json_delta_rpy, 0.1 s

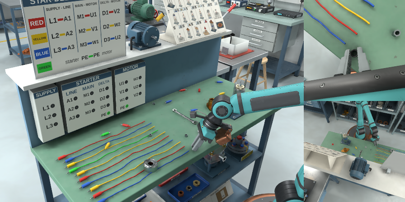R 398 322 17, 25 34 -91, 81 -59 0, 16. Base. Camera -304 1097 811, 70 -53 -48, -60 -80 2

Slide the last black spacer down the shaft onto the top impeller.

{"arm": {"position": {"x": -1.3, "y": -5.2, "z": 6.4}, "rotation": {"roll": 0.2, "pitch": -0.1, "yaw": -0.3}, "grip": 0.09}}
